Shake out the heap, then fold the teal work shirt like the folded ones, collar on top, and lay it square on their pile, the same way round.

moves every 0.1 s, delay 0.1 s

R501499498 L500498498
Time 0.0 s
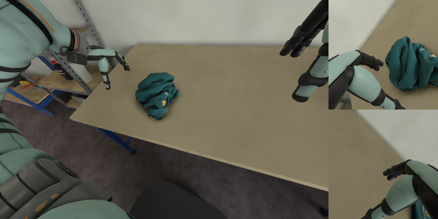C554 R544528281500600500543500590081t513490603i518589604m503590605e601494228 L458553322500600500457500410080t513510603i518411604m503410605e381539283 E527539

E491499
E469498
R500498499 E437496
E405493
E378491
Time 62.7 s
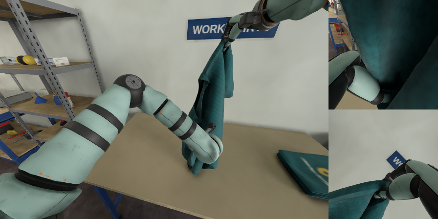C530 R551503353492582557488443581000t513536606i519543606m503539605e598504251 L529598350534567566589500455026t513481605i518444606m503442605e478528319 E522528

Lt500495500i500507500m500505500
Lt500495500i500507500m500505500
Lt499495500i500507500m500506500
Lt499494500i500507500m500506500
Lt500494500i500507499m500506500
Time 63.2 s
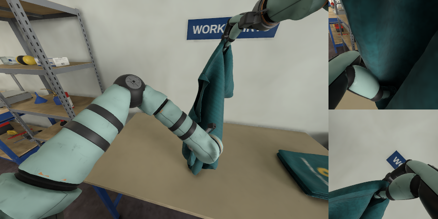C530 R551503353492582557488443581000t513536606i519543606m503539605e598504251 L529598350534567566589500455010t513474605i518453606m503450606e478528319 E522528

Lt500494500i500507498m500506500
Lt500494499i500506498m500506499
Lt500493500m500506500
Lt500492500m500506500
Lt501488496i499506497m501503498
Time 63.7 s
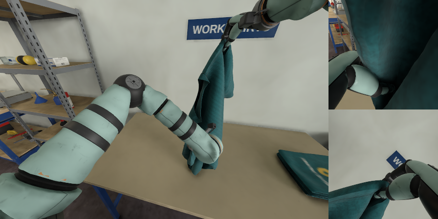C530 R551503353492582557488443581000t513536606i519543606m503539605e598504251 L529598350534567566589500455000t512470606i518458605m503458606e478528319 E522528

Lt503473488i497517492m501510495
Lt505460478i496525486m502515491
Lt506459477i495526485m502516492
Lt506459477m503514492
hold
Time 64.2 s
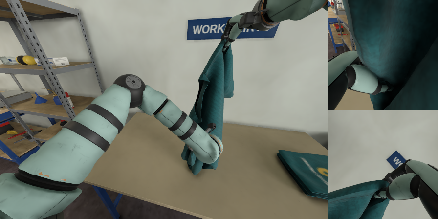C530 R551503353492582557488443581000t513536606i519543606m503539605e598504251 L529598350534567566589500455000t512468606i518460605m503461606e478528319 E522528

hold
hold
hold
hold
hold
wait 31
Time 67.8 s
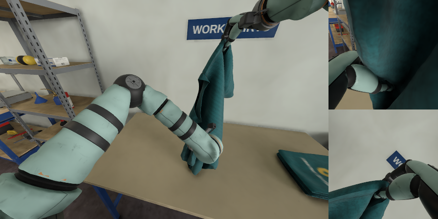C530 R551503353492582557488443581000t513536606i519543606m503539605e598504251 L529598350534567566589500455000t512467606i519459605m503461606e478528319 E522528

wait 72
Ri495473485
hold
R502498499500501500500 L499497495
R506499499501501500500 L499495488500501501500
R513499499502502501500 L499491480499503501500
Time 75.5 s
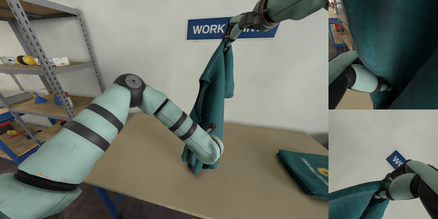C530 R552503353492582557488443581000t513536606i519543606m503539605e598504251 L529598348534567566589500455000t511466605i519460605m503461606e478528318 E522528

R521500499503503502500 L500487473499504501500
R526500499503503502500 L500482468498504502500
R532501500503504502500 L500477464498505502500
R536502501504505502500 L500473465497505502500
R538502502504505502500 L501469468497506503500
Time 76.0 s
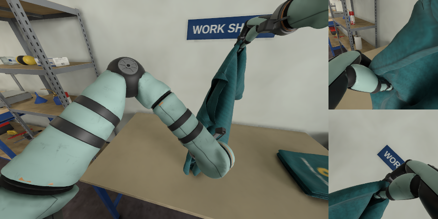C530 R566504354493578562495438578000t513536606i519543606m503539605e604507248 L529589332537569561585501447000t511466605i519459605m503461606e480518313 E522528

R539501502504505502500 L501466471497506503500
R539501502504505502500 L500463474497506503500
R538502502504505502500 L501460478497506503500
R537502502504505503500 L502459482497506502500e483483491
R536501502504505503500 L505458485497506502500
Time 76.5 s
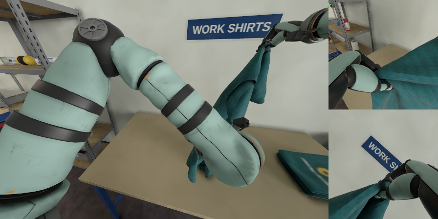C530 R589506357495573568505432573000t513536606i519544606m503539605e612513244 L531570318540575553578502438000t511466605i519459605m503461606e475503304 E522528

R533501502504505502500 L507458487497506502500
R532501501504505501500 L509458488498506502500
R531501501504504502500 L511458489498505502500
R529500501504504502500 L512458490498505502500
R528501501504504502500 L513458491498505502500
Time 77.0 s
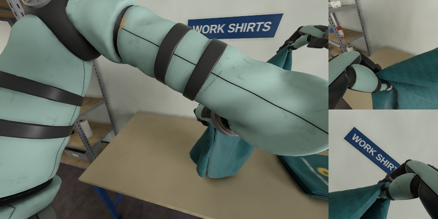C530 R608507358498568573515428567000t513536606i519544606m503539605e617518241 L536547312542579544571501430000t511466605i519459605m503461606e468495298 E522528

R527501501503504502500 L514458493498505501500
R527501501503504501500 L515459494499505501500
R527500501503504501500 L516460495499505501500
R526500501503504502500 L517460496499505501500
R524500501503504501500 L517461498499504501500
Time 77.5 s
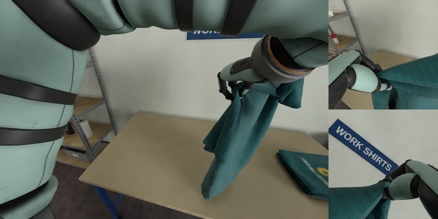C530 R624509359501564577522425562000t513536606i519544606m503539605e620522241 L546525308543582537564501423000t512466605i519459605m503461606e470491292 E522528

R521500501503503501500 L517465499499504501500
R516499501502502501500 L514472499499504500500
R511499500502502501500 L509479499500503500500
R505499500 L504486500
hold
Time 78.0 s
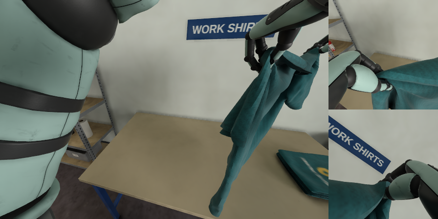C530 R635509360503560580526423558000t513536606i519544606m503539605e620525243 L554510308543584532560500420000t512466605i519459605m503460606e477491287 E522528

L498497499
hold
hold
hold
hold
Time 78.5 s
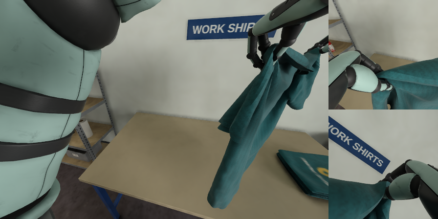C530 R635509361503560580526423558000t513536606i519544606m503539605e620525243 L554510308544584533559500420000t511466605i519459605m503460606e478491286 E522528

R496498499
hold
L497498499
hold
hold
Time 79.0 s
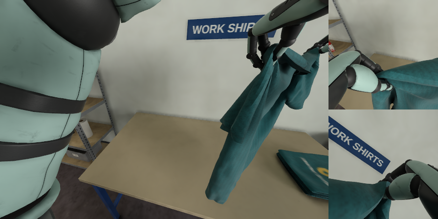C530 R634509361503560580526423558000t513536606i519544606m503539605e620525243 L554510308544584533559500420000t512466605i519459605m503460606e478491286 E522528

hold
hold
hold
R497498499 E488504
E462511
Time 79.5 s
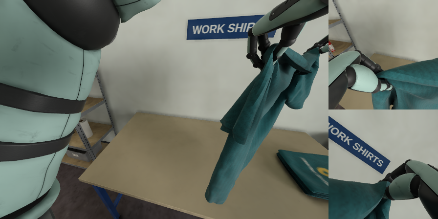C530 R634509361503560580526423558000t513536606i519544606m503539605e620525243 L554510308544584533560501420000t512466605i519459605m503460606e478491286 E522528

E430521
E404528
E395531
E406528
E435519
